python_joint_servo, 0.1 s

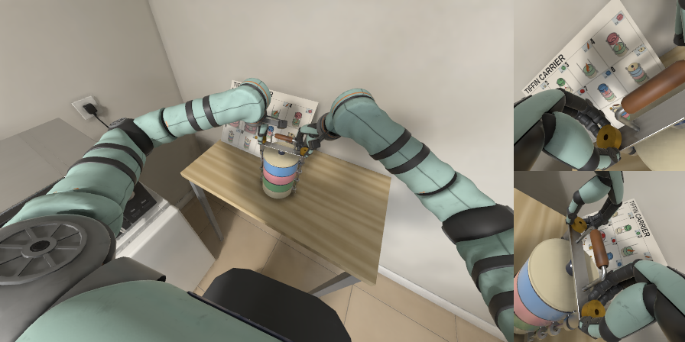R joints 68 26 -45 95 82 -97 57, 500 30 235, 1 0 -100, 75 67 1, 20, tips 13 24 104, 20 55 105, 5 58 105. L joints 65 52 -49 110 85 -114 109, 518 172 233, 0 1 -100, -99 -17 0, 22, tips 12 -22 104, 20 -57 105, 5 -55 104. Torso joints 354. Base. Head 20 47. Camera 84 28 592, 61 23 -75, 34 -94 -1
right.servo_j([1.193, 0.455, -0.788, 1.667, 1.433, -1.684, 0.992])
right.gripper.move(0.020)
right.move_thumb(0.013, 0.024, 0.104)
right.move_index(0.020, 0.055, 0.105)
right.move_middle(0.005, 0.058, 0.105)
left.servo_j([1.141, 0.906, -0.859, 1.912, 1.487, -1.997, 1.894])
left.gripper.move(0.022)
left.move_thumb(0.012, -0.022, 0.104)
left.move_index(0.020, -0.057, 0.105)
left.move_middle(0.005, -0.055, 0.104)
torso.move(0.354)
base.move(0.000, 0.000, 0.000)
head.move(0.349, 0.824)

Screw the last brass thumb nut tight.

right.servo_j([1.224, 0.434, -0.839, 1.695, 1.362, -1.824, 1.359])
right.gripper.move(0.006)
right.move_thumb(0.013, 0.030, 0.102)
right.move_index(0.020, 0.054, 0.104)
right.move_middle(0.006, 0.055, 0.104)
left.servo_j([1.064, 0.935, -0.764, 1.908, 1.465, -1.795, 1.490])
left.gripper.move(0.007)
left.move_thumb(0.013, -0.031, 0.102)
left.move_index(0.019, -0.050, 0.104)
left.move_middle(0.005, -0.051, 0.103)
head.move(0.347, 0.823)
